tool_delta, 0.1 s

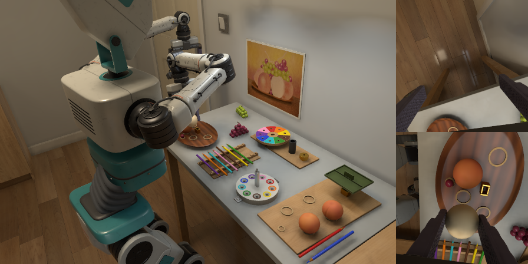R -86 600 1139, 12 97 -23, 87 0 50, 54. L -99 507 1489, 0 100 0, 95 0 32, 128. Base. Camera 702, -5 50 86, 100 9 0

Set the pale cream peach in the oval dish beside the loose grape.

R501500505500500500489 L500500500
